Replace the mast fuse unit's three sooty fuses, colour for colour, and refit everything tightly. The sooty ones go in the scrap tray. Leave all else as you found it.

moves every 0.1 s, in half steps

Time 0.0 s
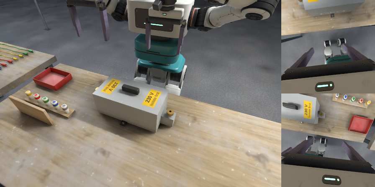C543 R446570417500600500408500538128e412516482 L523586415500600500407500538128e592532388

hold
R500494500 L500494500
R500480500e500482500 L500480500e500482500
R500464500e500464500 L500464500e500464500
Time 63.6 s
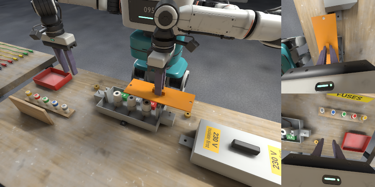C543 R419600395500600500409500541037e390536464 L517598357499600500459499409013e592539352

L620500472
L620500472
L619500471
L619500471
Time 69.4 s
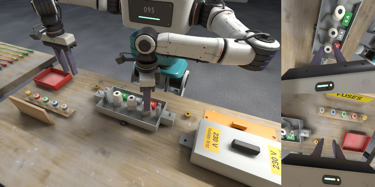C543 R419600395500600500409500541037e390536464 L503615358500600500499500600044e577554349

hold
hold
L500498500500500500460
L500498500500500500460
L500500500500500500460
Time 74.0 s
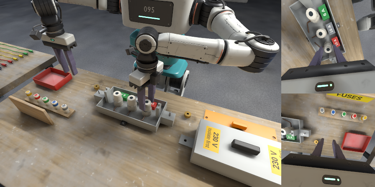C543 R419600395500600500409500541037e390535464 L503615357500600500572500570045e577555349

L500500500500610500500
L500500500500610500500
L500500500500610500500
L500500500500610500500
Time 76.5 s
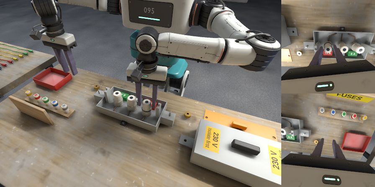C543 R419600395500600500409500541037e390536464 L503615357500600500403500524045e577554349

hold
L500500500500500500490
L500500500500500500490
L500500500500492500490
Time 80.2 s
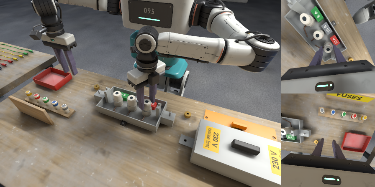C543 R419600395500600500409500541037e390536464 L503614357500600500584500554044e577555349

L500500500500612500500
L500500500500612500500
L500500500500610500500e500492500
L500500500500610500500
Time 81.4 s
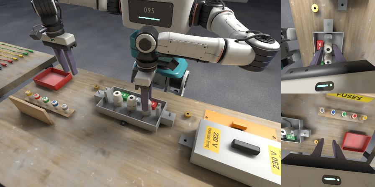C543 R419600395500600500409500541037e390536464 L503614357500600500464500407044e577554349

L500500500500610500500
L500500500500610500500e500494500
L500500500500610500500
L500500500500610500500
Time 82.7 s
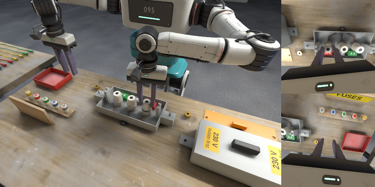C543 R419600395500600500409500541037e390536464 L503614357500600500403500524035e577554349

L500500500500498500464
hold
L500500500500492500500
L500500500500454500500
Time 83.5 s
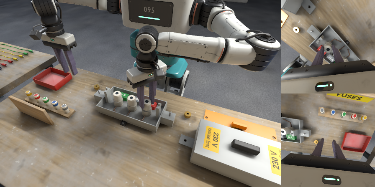C543 R419600395500600500409500541037e390536464 L503614357500600500419500442034e577554349

L500500500500390500500
L500500500499388498500
L500500500499388498500
L500500500500390500500
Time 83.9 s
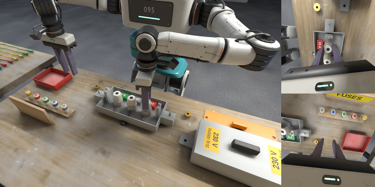C543 R419600395500600500409500541037e390536464 L503614357500600500489500401034e577554349

L500500500500390500500
L500500500500390500500
L500500500500390500500e500496500
L500500500500388500500
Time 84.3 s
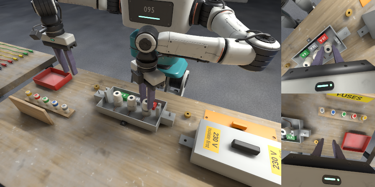C543 R419600395500600500409500541037e390535464 L503614357500600500558500418034e577554349

L500500500500388500500
L500500500500390500500
L500500500500390500500
L500500500500388500500
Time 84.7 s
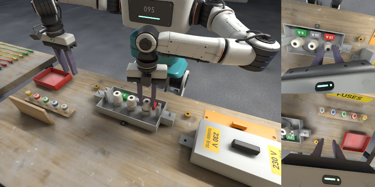C543 R419600395500600500409500541037e390535464 L503614357500600500599500488034e577554349

L500500500499388498500e497494499
L500500500499390498500
L500500500500390500500
L500500500500390500500
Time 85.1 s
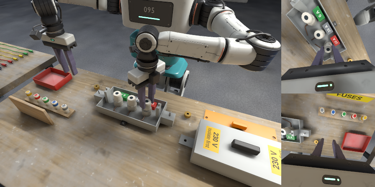C543 R419600395500600500409500541037e390536464 L503614357500600500568500573034e577554349

L500500500500396500510
L498500501500434500500
hold
hold
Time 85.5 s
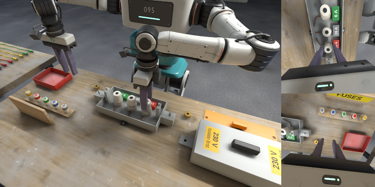C543 R419600395500600500409500541037e390536464 L503614357500600500535500594044e577554349

hold
hold
L502500499500546500500
L500500500500592500500
L500500500500608500500
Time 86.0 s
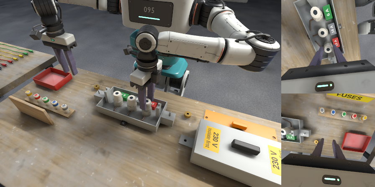C543 R419600395500600500409500541037e390536464 L503614357500600500564500577044e577554349

L500500500500608500500
L500500500500608500500
L500500500500610500500e500494500
L500500500500610500500
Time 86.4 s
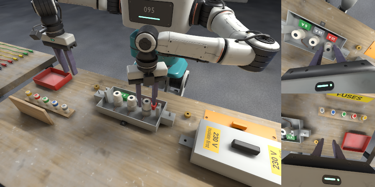C543 R419600395500600500409500541037e390535464 L503614358500600500600500506044e577554349

L500500500500608500500
L500502500500608500500
L500500500500610500500
L500500500500610500500
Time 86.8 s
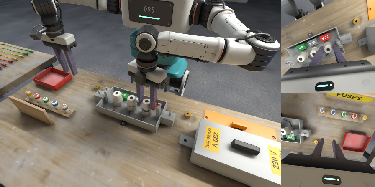C543 R419600395500600500409500541037e390535464 L503614357500600500572500431044e577554349

L500500500500610500500
L500500500500610500500
L500500500500608500500
L500500500500608500500
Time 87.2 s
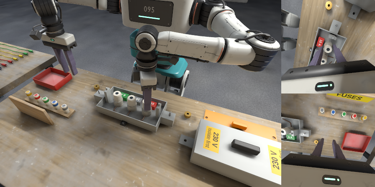C543 R419600395500600500409500541037e390535464 L503614357500600500498500400044e577554349

L500500500502610499500
L500500500502610499500
L500500500500608500500
L500500500500608500500
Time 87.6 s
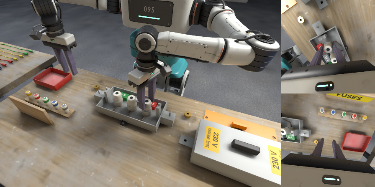C543 R419600395500600500409500541037e390535464 L503614357500600500432500427044e577554349

L500498500500602500500
L500500500500564500500
L500500500500522500500
hold
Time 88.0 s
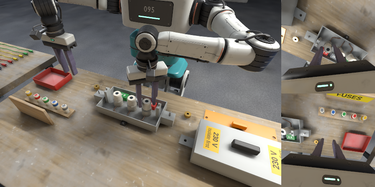C543 R419600395500600500409500541037e390535464 L503614357500600500403500477044e577554349

L500500500500500500460
L500500500500500500460
L500500500500500500460
hold
L500500500500500500490
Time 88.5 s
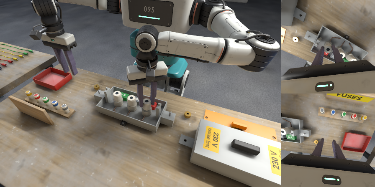C543 R419600395500600500409500541037e390535464 L503614357500600500403500477034e577554349

L500500500500500500490
L500500500500492500490e502490499
L500500500500454500500e500494500
L500500500500412500500
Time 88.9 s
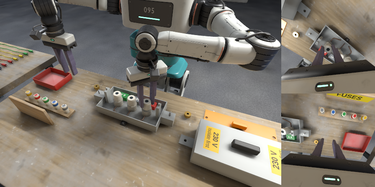C543 R419600395500600500409500541037e390536464 L503614357500600500411500455034e577553349

L500500500500394500500
L500500500500392500500
L500500500500390500500
L500500500500390500500
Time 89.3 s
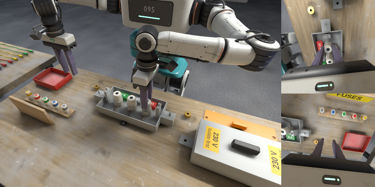C543 R419600395500600500409500541037e390535464 L503614357500600500472500404034e577554349

L500500500500390500500e502492499
L500500500500390500500
L500498500500392500500
L500500500500392500500
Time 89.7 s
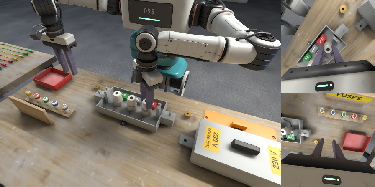C543 R419600395500600500409500541037e390536464 L503613357500600500551500414034e577553349

L500500500500390500500
L500498500500390500500
L500498500500390500500
L500500500500390500500
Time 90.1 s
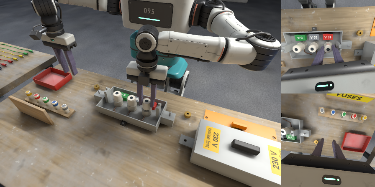C543 R419600395500600500409500541037e390536464 L503613357500600500598500480034e577554349

L500500500500392500500
L500498500499392498500
L500498500499390498500
L500500500500390500500
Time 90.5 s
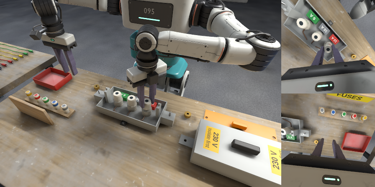C543 R419600395500600500409500541037e390536464 L503613357500600500581500558034e577554349

L500500500500390500500
L498498501499398498500
L500494500500436500500
L500492500500478500500
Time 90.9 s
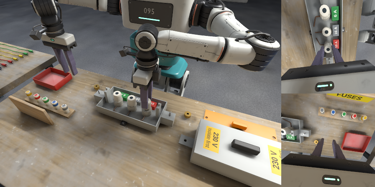C543 R419600395500600500409500541037e390536464 L503612357500600500535500594034e577554349

L500494500
hold
hold
R524500489 L500480500
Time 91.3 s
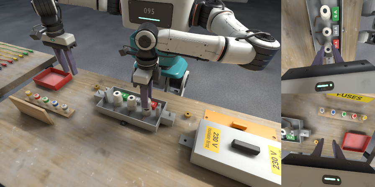C543 R419600395500600500409500541037e390536464 L503612357500600500535500594034e577554349

R553502476 L503458498
R583502464 L522442490
R604502452 L548440479e545454506
R615504448 L579460464e581464513
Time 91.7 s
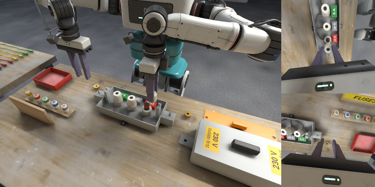C543 R439601386499600500409499541037e395534450 L510600354500600499535501594034e581547349

R615504448 L604486452500502500500e603490522
R615504448 L615500448
R615502448e572488412 L613500449502502499500
R615504448e579486420 L607500453
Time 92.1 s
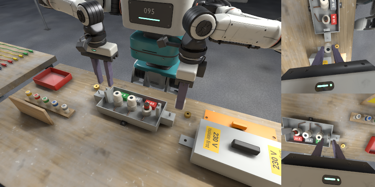C543 R464602375499600500409499541037e409531430 L534599343499600501536500593034e604547356

R613504449 L598500458499502498500
R613502449 L572500468
R613502449 L544500480
R606504451 L519500489
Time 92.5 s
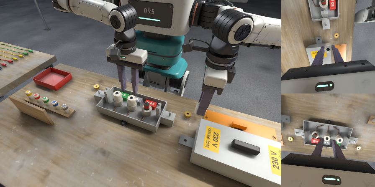C543 R489602364499600501409499541037e430531414 L548599337500600500537500593034e616548363

R594504455 L507500496
R571502466
R545500479
R519500489
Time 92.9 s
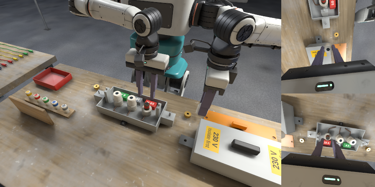C543 R503603358499600500409499541037e446533407 L548599337500600500537500593034e617548363

hold
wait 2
R500500500
hold
hold
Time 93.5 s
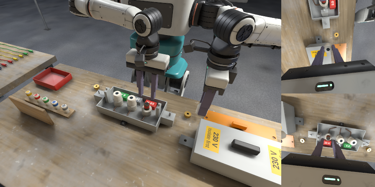C543 R503603357500600500409500541037e446533407 L548599337500600500537500593034e617548363

R500524500
R497546499500502500500
R497556499
R500552500
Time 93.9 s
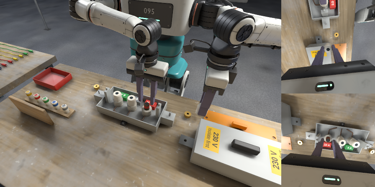C543 R502609357500600500409500541037e446537406 L548599337500600500537500593034e617548363

R501542502
R500528500
R500514500
hold
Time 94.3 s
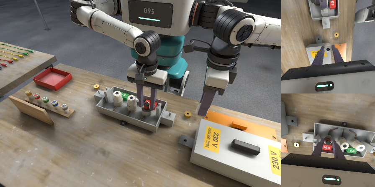C543 R502617357500600500409500541037e446541406 L548599337500600500537500593034e617548363

hold
R500500500499500498479
hold
hold
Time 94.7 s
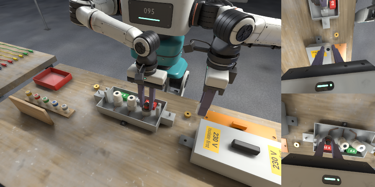C543 R503618357500600499409501541021e445541406 L548599337500600500537500593034e617548363

hold
hold
hold
R499484498500500500494
R499464498
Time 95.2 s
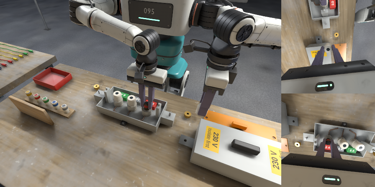C543 R503615357500600499409501541020e445540406 L548599337500600500537500593034e617548363

R500440500
R497422502
R478418510e486452515
R455426521
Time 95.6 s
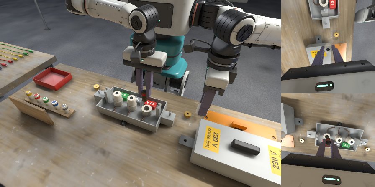C543 R501601358500600499409501541020e444532408 L548599337500600500537500593034e617548363

R425456534
R400486546503502501500
R388500550
R387500551503502501500
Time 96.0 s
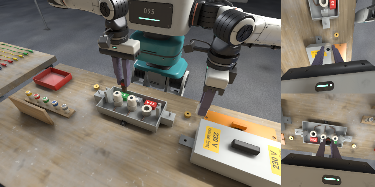C543 R478595368501600499409501542020e425529418 L548599337500600500537500593034e617548363

R387502551e411500570
R387502551501502502500
R388500550501504502500
R388500550
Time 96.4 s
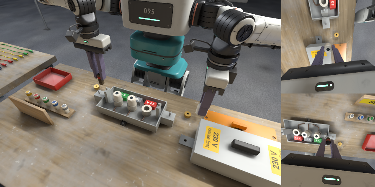C543 R453595379500600499410501544020e406530434 L548599337500600500537500593034e617548363

R387502549503502501500
R388502550e448512590
R387500551501502502500e457510589
R388498550e463518588
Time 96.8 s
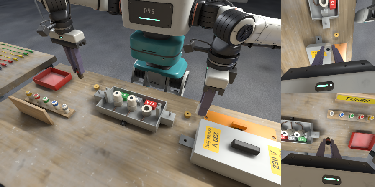C543 R428595390500600499411501545020e393533454 L548599337500600500537500593034e617548363

R388500550501502502500e472520583
R388502550e480516581
R387500549501504502500
R387498549
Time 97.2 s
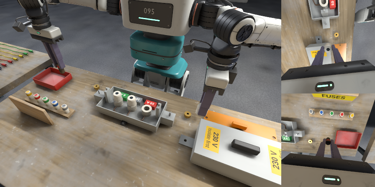C543 R404595401500600500412501547020e388537472 L548599337500600500537500593034e617548363

R390500549
R388500550501502502500
R387500549
R392502548501502502500
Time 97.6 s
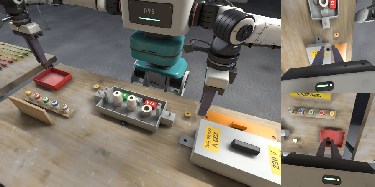C543 R379595412501600500412501548020e387542484 L548599337500600500537500593034e617548363

R408520541
R432538530
R462542515
R489536504e502502511
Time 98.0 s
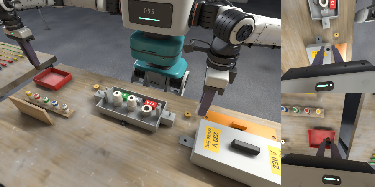C543 R367603418500600500412500548020e387545489 L548599337500600500537500593034e617548363

R500520500498502501500 L500500500
R502506499
hold
hold
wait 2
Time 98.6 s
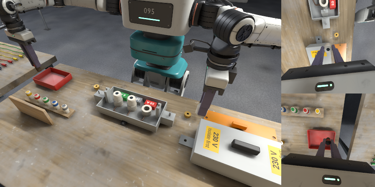C543 R367605418500600499413500549020e387545490 L548599337500600500537500593034e617548363

R504524500502496499500
R509550499502494499500
R506562499
R502560499
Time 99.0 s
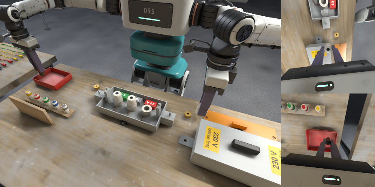C543 R368613417500600500412500547020e387547490 L548599337500600500537500593034e617548363

R500548500
R500532500498500501516
R500516500
hold
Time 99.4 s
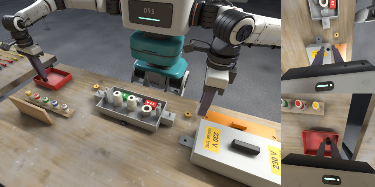C543 R368621417500600500412500547020e387549490 L548599337500600500537500593034e617548363

hold
hold
hold
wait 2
R500472500
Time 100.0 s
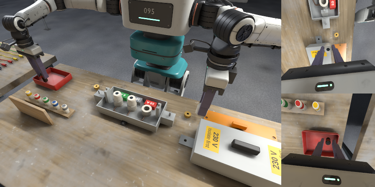C543 R368621417500600500412500547036e387549490 L548599337500600500537500593034e617548363

R503446494
R514444460500498500500
R521458421502496499500
R529478393502496499500e501474398
